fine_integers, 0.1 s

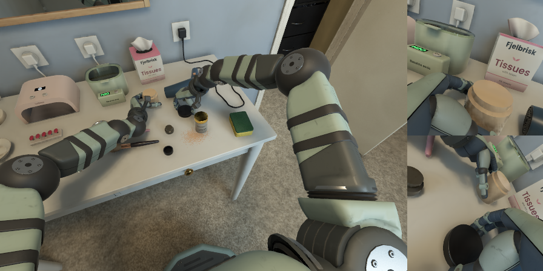R 649 -151 13, 0 0 -100, 75 66 0, 54, tips 13 4 105, 20 72 106, 5 69 105, -8 37 46. L 739 -32 26, 56 -72 -41, -79 -61 -1, 80, tips 13 7 104, 20 -86 105, 5 -86 105, -8 -34 55. Camera 125 -28 541, 57 -22 -80, -36 -93 0
64895,-15116,1255,-12934,-28586,23,5386,1263,375,10453,2025,7169,10566,526,6873,10546,-826,3665,4641,73918,-3174,2581,20708,-10201,13398,8030,1279,716,10426,1958,-8596,10539,542,-8552,10541,-806,-3368,5543

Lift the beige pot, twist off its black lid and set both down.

64858,-15104,1187,-12929,-28579,32,5317,1276,480,10461,2007,7183,10564,526,6975,10538,-824,3621,4680,73922,-3171,2577,20710,-10201,13395,8011,1283,709,10403,1950,-8591,10555,536,-8574,10539,-793,-3366,5569
